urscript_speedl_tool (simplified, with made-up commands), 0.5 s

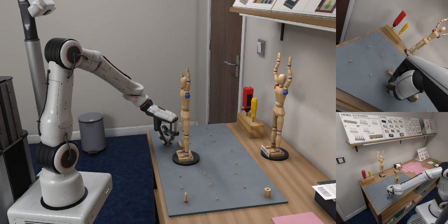R -19 661 1362, 7 99 -13, 100 -6 8, 0, tips 21 53 176, 23 78 178, 9 62 104, -14 57 93, -30 56 84. Camera 697, -1 35 94, 100 3 0

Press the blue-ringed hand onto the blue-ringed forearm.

speedl(in_tool([-0.004, 0.001, -0.026, 0.00, 0.00, 0.00]), a=5)
rq_move(255)
set_thumb([0.000, 0.002, -0.001])
set_index([0.000, -0.002, 0.000])
set_middle([0.000, 0.000, -0.014])
set_ring([0.000, 0.002, -0.012])
set_little([0.000, 0.003, -0.010])
